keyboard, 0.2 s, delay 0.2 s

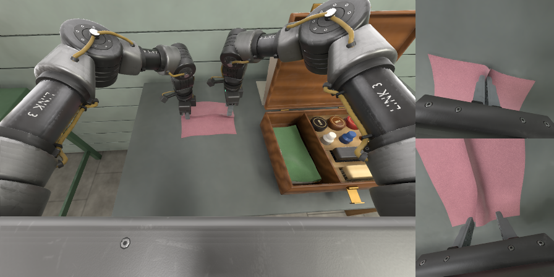R 95 527 501, 0 100 0, -5 0 100, 47. L -96 568 492, -1 100 0, -5 0 100, 2. Base. Head 0 57. Camera 584, 0 84 54, 100 0 0

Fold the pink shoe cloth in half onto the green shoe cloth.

R> a1 f9 s3 e1 z14 L> x2
